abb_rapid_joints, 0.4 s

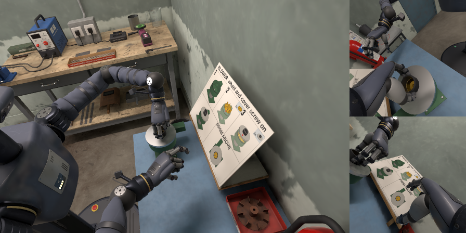R joints 106 48 -109 128 6 -45 83, 555 -51 177, 67 24 -71, 51 55 66, 85, tips 15 -3 125, 24 97 126, 6 97 126, -10 40 66, -22 40 59. L joints 97 50 -86 95 124 -75 -53, 498 162 132, 0 0 -100, 11 99 0, 46, tips 15 -16 124, 23 -76 125, 6 -77 125, -10 -43 56, -22 -42 51. Torso joints 572. Base. Camera 555 -423 779, 2 71 -70, 98 -15 -12
T_ROB_R: MoveAbsJ [106.5,48.3,-109.2,128.2,6.1,-45.0,83.1], vmax, fine, tool0;
T_ROB_R: g_MoveTo 85.2;
T_ROB_R: Set_thumb [15.1,-3.2,124.5];
T_ROB_R: Set_index [23.7,97.0,125.6];
T_ROB_R: Set_middle [6.1,97.0,125.5];
T_ROB_R: Set_ring [-10.2,40.1,65.6];
T_ROB_R: Set_little [-21.8,39.5,59.3];
T_ROB_L: MoveAbsJ [96.8,50.4,-86.3,95.0,124.0,-75.3,-53.0], vmax, fine, tool0;
T_ROB_L: g_MoveTo 45.8;
T_ROB_L: Set_thumb [15.2,-15.9,124.4];
T_ROB_L: Set_index [23.5,-76.5,125.2];
T_ROB_L: Set_middle [6.3,-76.9,125.0];
T_ROB_L: Set_ring [-9.8,-43.0,55.6];
T_ROB_L: Set_little [-22.1,-42.1,51.1];
Set_torso [571.6];
Set_base [0.0,0.0,0.0];

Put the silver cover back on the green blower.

T_ROB_R: MoveAbsJ [106.3,48.2,-109.2,128.1,5.9,-45.0,83.2], vmax, fine, tool0;
T_ROB_R: g_MoveTo 85.6;
T_ROB_R: Set_thumb [15.0,-3.1,124.5];
T_ROB_R: Set_index [23.6,96.3,125.5];
T_ROB_R: Set_middle [6.1,97.1,125.5];
T_ROB_R: Set_little [-21.7,39.6,59.2];
T_ROB_L: MoveAbsJ [94.6,34.3,-84.8,76.0,128.6,-107.0,-98.6], vmax, fine, tool0;
T_ROB_L: g_MoveTo 32.9;
T_ROB_L: Set_thumb [15.5,-16.3,124.3];
T_ROB_L: Set_index [23.4,-76.6,125.2];
T_ROB_L: Set_middle [6.2,-77.0,124.9];
T_ROB_L: Set_ring [-9.9,-43.1,55.3];
T_ROB_L: Set_little [-21.8,-42.1,51.2];
Set_torso [572.6];
